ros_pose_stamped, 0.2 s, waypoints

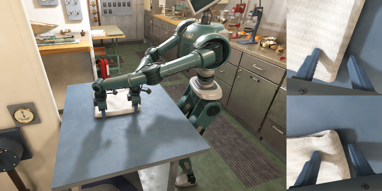R 434 139 846, 3 -13 -99, -24 96 -14, 50. L 623 184 846, 4 -14 -99, -25 96 -15, 50. Base. Camera 417 1043 1490, -3 -85 -52, -100 4 0
right_pose: {position: {x: 0.4343, y: 0.1394, z: 0.8464}, orientation: {x: -0.122, y: 0.990, z: -0.069, w: 0.007}}
right_gripper: {position: 0.0503}
left_pose: {position: {x: 0.6234, y: 0.1843, z: 0.8457}, orientation: {x: -0.125, y: 0.989, z: -0.074, w: 0.009}}
left_gripper: {position: 0.0502}
base: {forward: 0.0000, left: 0.0000, turn_left: 0.000}

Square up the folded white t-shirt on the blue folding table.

right_pose: {position: {x: 0.4343, y: 0.1391, z: 0.8411}, orientation: {x: -0.122, y: 0.990, z: -0.066, w: 0.006}}
left_pose: {position: {x: 0.6235, y: 0.1837, z: 0.8376}, orientation: {x: -0.125, y: 0.989, z: -0.074, w: 0.008}}
base: {forward: -0.0001, left: 0.0006, turn_left: 0.000}
